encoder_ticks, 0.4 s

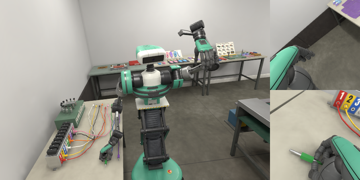R joints -17 20 3 107 -20 -76 107, 364 -418 814, 34 -1 -94, -2 -100 0, 0, tips 18 38 105, 19 54 106, 6 43 72, -10 40 64, -21 39 58. L joints 128 45 -65 87 88 -115 41, 406 223 1500, 0 0 -100, -100 0 0, 96, tips 15 12 123, 21 -106 124, 4 -106 125, -13 -107 122, -28 -104 102. Torso joints 372. Base. Camera 1262 -183 1766, -91 3 -40, 7 99 -9
1854,2276,2077,3270,1820,1180,3264,0,18,38,105,19,54,106,6,43,72,-10,40,64,-21,39,58,3502,2565,1311,3036,3052,740,2514,96,15,12,123,21,-106,124,4,-106,125,-13,-107,122,-28,-104,102,372,0,0,2048

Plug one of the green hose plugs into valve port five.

1849,2289,2081,3307,1836,1148,3254,0,21,62,87,24,32,89,7,43,67,-10,40,59,-20,39,54,3502,2565,1311,3035,3052,740,2514,96,15,12,123,21,-106,124,4,-106,125,-13,-107,122,-28,-104,102,371,0,0,2048
